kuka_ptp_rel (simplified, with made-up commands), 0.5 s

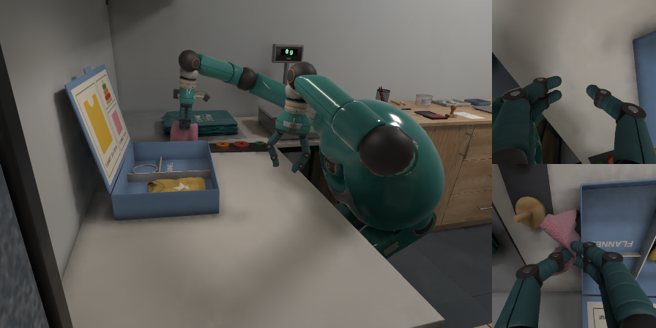R joints 142 63 -81 68 98 -103 -50, 652 -239 894, 10 -7 -99, 7 100 -6, 0, tips 0 -11 145, 12 3 146, -12 2 146. L joints 139 78 -60 124 -62 105 55, 409 170 901, 9 1 -100, 88 -47 7, 35, tips 0 27 145, 12 -26 146, -12 -26 146. Torso joints 224. Base. Camera 732 903 1243, -25 -88 -40, -97 26 4

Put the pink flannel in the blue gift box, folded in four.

R: PTP_REL {A1 -1.17, A2 -8.63, A3 -1.10, A4 -3.54, A5 -1.72, A6 -1.29, A7 4.08}
L: GRIP(35.5)
